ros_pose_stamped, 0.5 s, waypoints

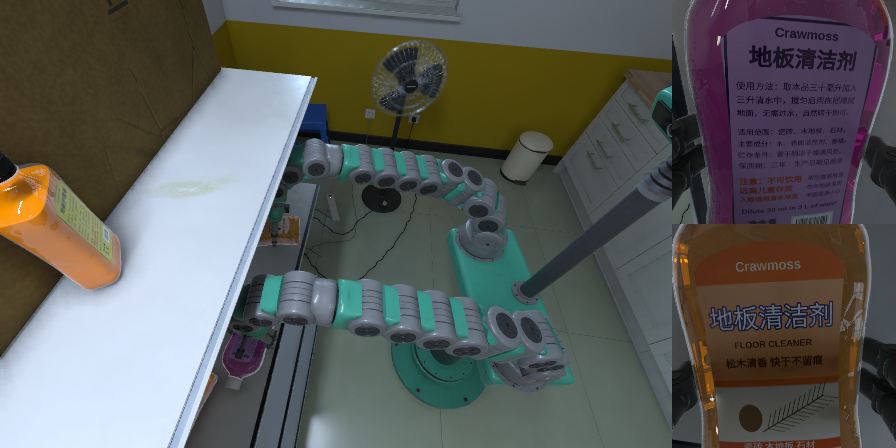R 836 -195 39, 14 1 -99, 8 -100 0, 98, tips 0 -62 147, 12 54 147, -12 53 147. L 854 189 41, 17 -3 -98, 97 -20 17, 99, tips 0 60 146, 12 -57 146, -12 -56 147. Camera 632 447 930, -1 -60 -80, -100 -1 3
right_pose: {position: {x: 0.8362, y: -0.1951, z: 0.0394}, orientation: {x: -0.997, y: -0.039, z: -0.068, w: 0.003}}
right_gripper: {position: 0.0977}
right_thumb: {thumb_x: 0.0000, thumb_y: -0.0616, thumb_z: 0.1465}
right_index: {index_x: 0.0115, index_y: 0.0537, index_z: 0.1472}
right_middle: {middle_x: -0.0115, middle_y: 0.0527, middle_z: 0.1474}
left_pose: {position: {x: 0.8544, y: 0.1889, z: 0.0410}, orientation: {x: 0.771, y: 0.630, z: 0.056, w: 0.067}}
left_gripper: {position: 0.0995}
left_thumb: {thumb_x: 0.0000, thumb_y: 0.0601, thumb_z: 0.1459}
left_index: {index_x: 0.0115, index_y: -0.0569, index_z: 0.1464}
left_middle: {middle_x: -0.0115, middle_y: -0.0559, middle_z: 0.1467}

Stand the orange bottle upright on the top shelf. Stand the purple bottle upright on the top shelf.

right_pose: {position: {x: 0.8334, y: -0.1974, z: 0.0534}, orientation: {x: -0.997, y: -0.039, z: -0.072, w: 0.002}}
right_gripper: {position: 0.0807}
right_thumb: {thumb_x: 0.0000, thumb_y: -0.0296, thumb_z: 0.1456}
right_index: {index_x: 0.0115, index_y: 0.0288, index_z: 0.1462}
right_middle: {middle_x: -0.0115, middle_y: 0.0297, middle_z: 0.1464}
left_pose: {position: {x: 0.8509, y: 0.1893, z: 0.0541}, orientation: {x: 0.771, y: 0.630, z: 0.059, w: 0.070}}
left_gripper: {position: 0.0831}
left_thumb: {thumb_x: 0.0000, thumb_y: 0.0288, thumb_z: 0.1450}
left_index: {index_x: 0.0115, index_y: -0.0303, index_z: 0.1453}
left_middle: {middle_x: -0.0115, middle_y: -0.0302, middle_z: 0.1456}
